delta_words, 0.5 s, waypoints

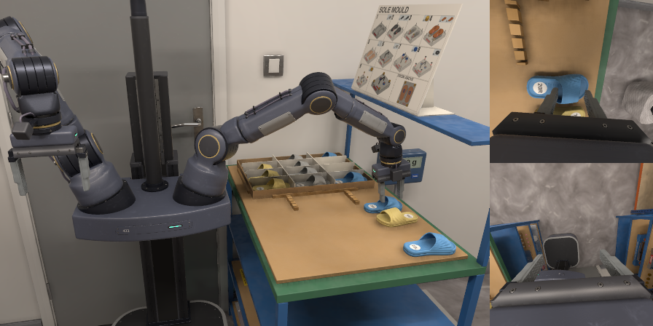R -389 336 735, 0 100 0, -98 0 -18, 110. L 485 583 1187, 14 99 3, 98 -15 15, 51. Base. Camera 642, 0 36 93, 100 0 0

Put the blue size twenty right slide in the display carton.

R left 1 away 1 tipaway 0 L right 1 down 14 away 1 tipnear 1 tipleft 8 close 21 B500500500
